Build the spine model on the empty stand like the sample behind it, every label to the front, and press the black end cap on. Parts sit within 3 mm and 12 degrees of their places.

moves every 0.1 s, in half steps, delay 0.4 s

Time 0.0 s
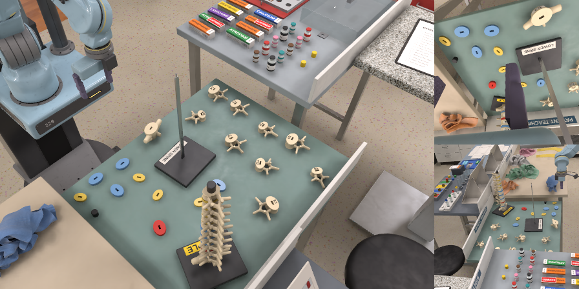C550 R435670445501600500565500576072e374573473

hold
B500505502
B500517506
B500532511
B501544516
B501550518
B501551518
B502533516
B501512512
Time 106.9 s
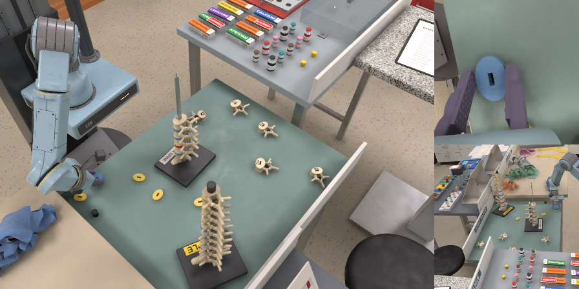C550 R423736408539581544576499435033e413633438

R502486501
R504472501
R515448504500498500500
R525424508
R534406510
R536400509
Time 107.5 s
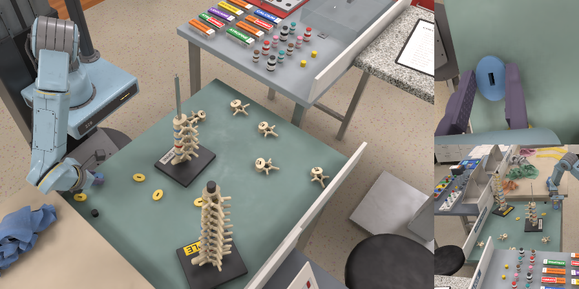C550 R424733408539581544576499435032e413631439

R541400511
R542398512501498498500e495462553
R544398513
R544398513
R543398515
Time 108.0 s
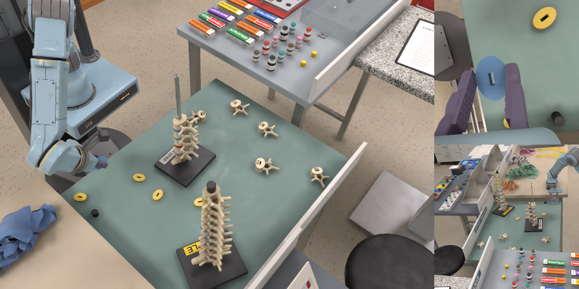C550 R431711410538581544576499435032e410618453

R544398516
R546398517
R544402516
R546402517
R547402518
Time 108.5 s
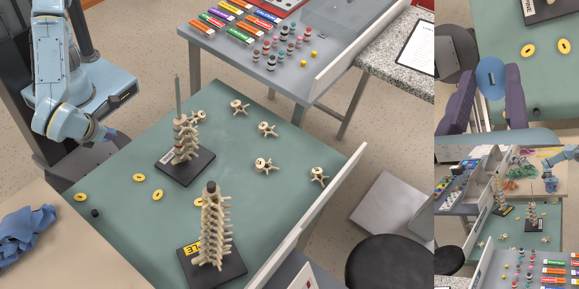C550 R443682414538581545577499436032e407610466

R552408522
R560412524
R571430528500498500500
R582450527
R590472526500496500500
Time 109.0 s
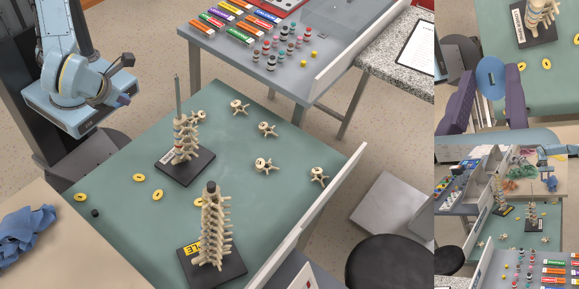C550 R455655419538581545577499436032e406607472

R587492523501494498500
R572508516501494498500
R554514511
R533514507498498499500
R515512504498498499500
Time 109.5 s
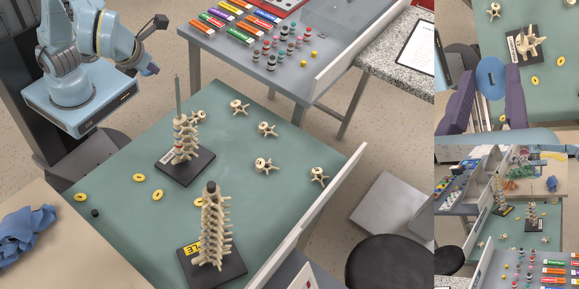C550 R476640426537581546578499438032e416612470

R506506502500498500500
hold
hold
hold
R498504499
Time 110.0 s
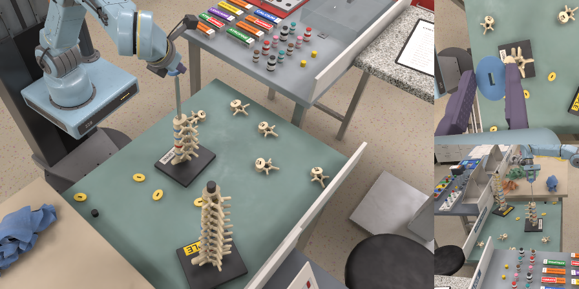C550 R487643429536581547580499440032e421615469

R497508500
R497510500
R500510500
R500512500
R500510500
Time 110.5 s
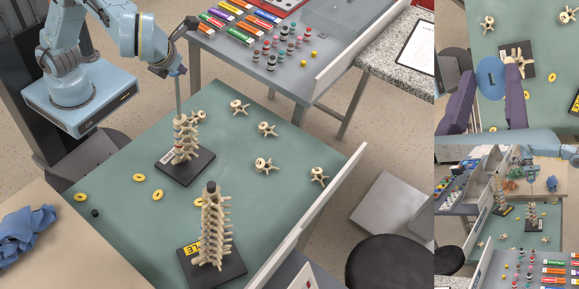C550 R487644429536581547580499441032e421615469

hold
hold
hold
R500512500
R500526500
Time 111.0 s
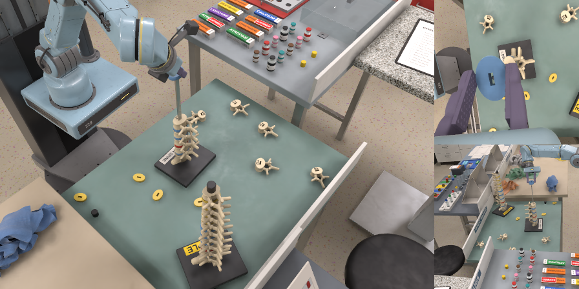C550 R487647429536581547580499441032e421614470

R500544500
R498560499
R500582500
R500596500e520510504
R500602500e524514502
R498594499
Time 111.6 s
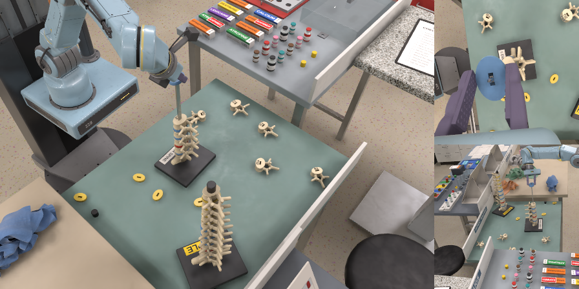C550 R487654429536581547580499441032e421614471

R498576499
R500558500
R500536500
R498522499500500500513
R500510500
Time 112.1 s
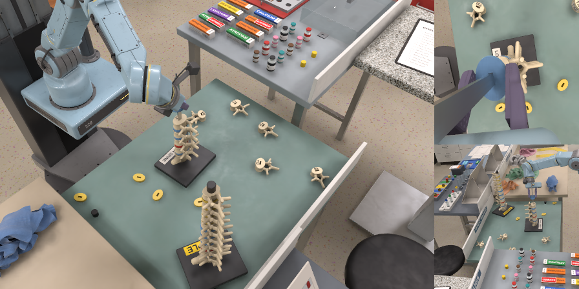C550 R487679429536581547580499441032e427618470

hold
hold
hold
hold
R498494496
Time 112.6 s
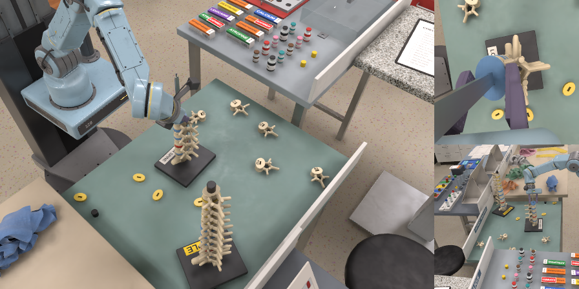C550 R487686428536581547580499441045e428619470

R496486489
R491472480
R483458473499504502500
R473440467499510502500
R464428462500518503500
R458424463503526503500
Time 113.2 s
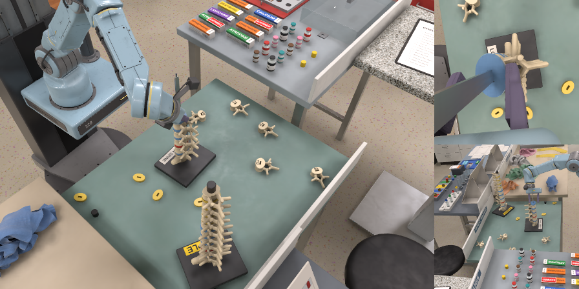C550 R487684427536581547580499440045e427619468

R456430471506530499500
R461444488507532498500
R470464508506532499503
R484482531506532499500
R495500550504532498503
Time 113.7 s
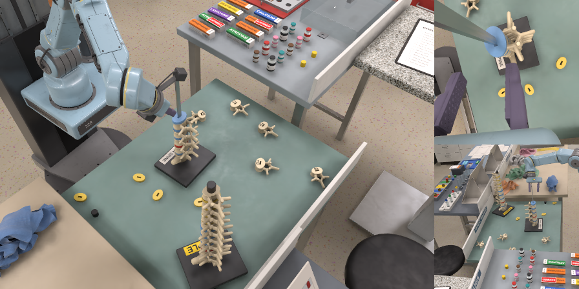C550 R478667418541581542570501428045e419614469

R506520570503532500500
R518534585502530501500
R527544590500526503500
R531550588500524503500
R532552587499522502500
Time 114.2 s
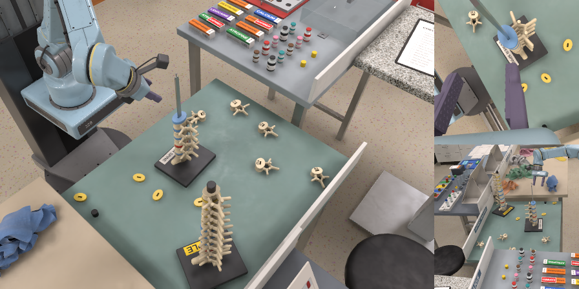C550 R472661425554578531545504411050e409605483

R536556585499520502500
R540556580497518503500
R541560579497518503500
R544562576497518503500
R546562572499518502500
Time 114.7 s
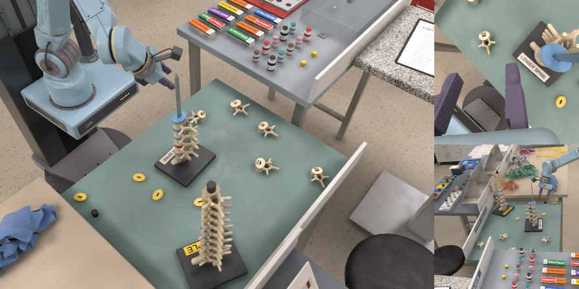C550 R480674449559579518522505403050e402601497

R550566568497520500500e550516534
R552568562497520500500
R556572555496520502500
R557572547497520500500
R559570541497520500500
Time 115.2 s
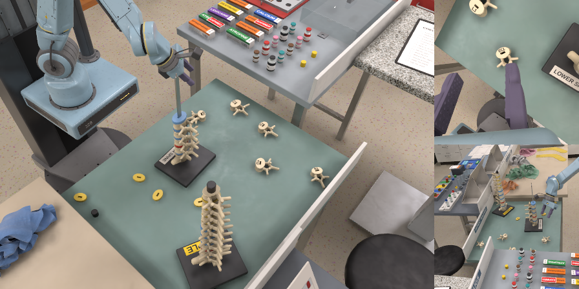C550 R493691470559580507505505400050e410603504

R557568529497520500500
R559568520497518497500
R557566513497516497500
R547554506498514499500
R535538498498510499500
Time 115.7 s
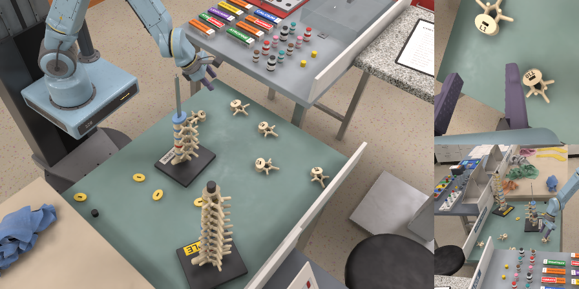C550 R509710483558581493485502401050e430612513

R524526494498506499500
R514518499
R507508498
hold
hold
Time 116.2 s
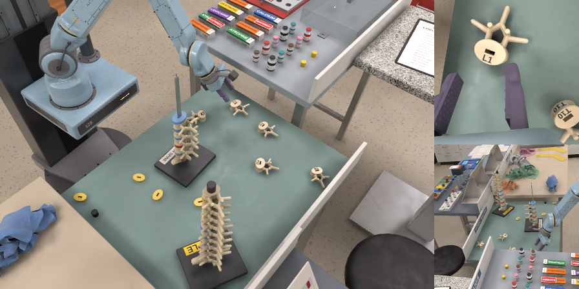C550 R521725485557581484472501404050e445625521

hold
R504506498500502500500
R510514498
R517522496
R518526494
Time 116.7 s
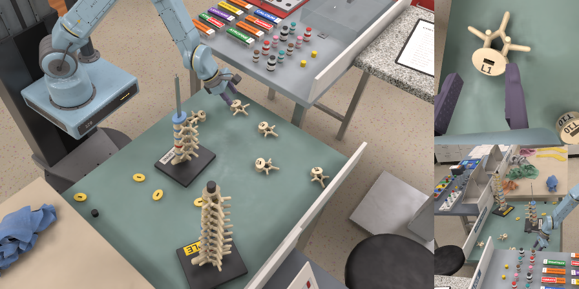C550 R522727485557580484472501404050e446626522

R514520496
R508512499
R504506498
hold
R500500500
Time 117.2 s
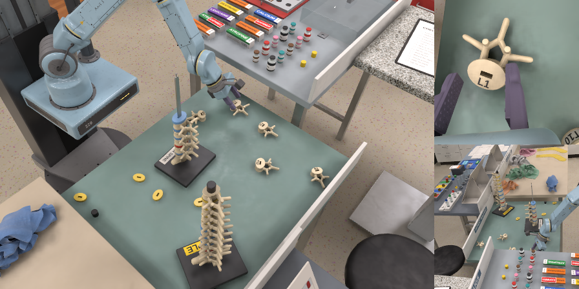C550 R526732484557580483471501404050e451631523

R499498502500500500460
R499500502500500500460
R500500500500500500460
R500500500500500500460
hold
